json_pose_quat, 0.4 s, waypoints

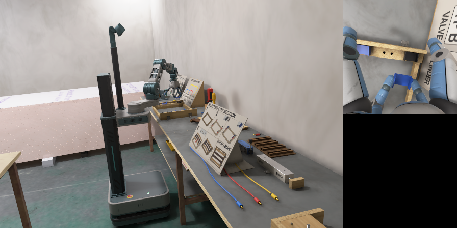R 504 471 132, 7 16 -99, 83 -56 -3, 151, tips 0 -118 142, 93 0 158, 0 51 158, -31 0 157. Base. Camera -42 -2009 597, 19 95 -25, 98 -21 -7
{"arm": {"position": [0.504, 0.471, 0.132], "rotation": [0.053, -0.880, -0.467, -0.067], "gripper": 0.151, "thumb": [0.000, -0.118, 0.142], "index": [0.093, 0.000, 0.158], "middle": [0.000, 0.051, 0.158], "ring": [-0.031, 0.000, 0.157]}, "base": [0.000, 0.000, 0.000]}

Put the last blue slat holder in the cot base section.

{"arm": {"position": [0.456, 0.511, 0.109], "rotation": [0.053, -0.878, -0.472, -0.065], "gripper": 0.135, "thumb": [0.000, -0.118, 0.143], "middle": [0.000, 0.032, 0.154], "ring": [-0.017, 0.000, 0.152]}}
